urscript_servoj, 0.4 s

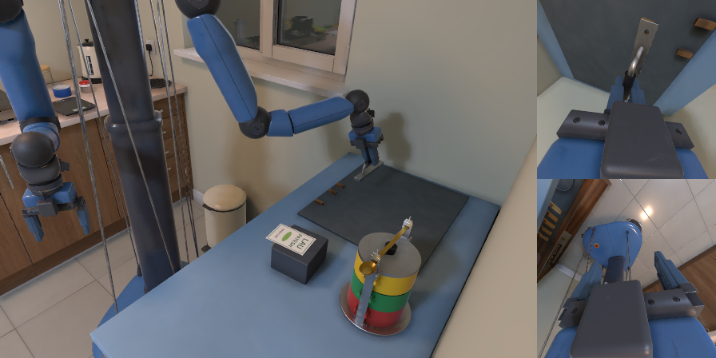R joints -14 -25 134 0 -109 14, 270 -170 140, 0 0 -100, 0 -100 0, 94. L joints 85 17 89 3 -83 -141, 136 754 143, 8 38 -92, -82 -50 -28, 15. Torso joints 793. Base. Camera 1035 115 716, -81 25 -53, 28 96 3
servoj([-0.2375, -0.4279, 2.3375, -0.0006, -1.9088, 0.2372]) # right
rq_move(0) # right
servoj([1.4892, 0.2929, 1.5466, 0.0524, -1.4473, -2.4667]) # left
rq_move(215) # left
set_torso([0.793])
set_base([0.000, 0.000, 0.0000])

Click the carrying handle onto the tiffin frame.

servoj([-0.2365, -0.4286, 2.3380, 0.0003, -1.9082, 0.2365]) # right
servoj([1.2816, 0.2433, 1.7254, -0.0238, -1.5751, -2.2692]) # left
rq_move(234) # left
set_base([0.000, 0.000, -0.0001])
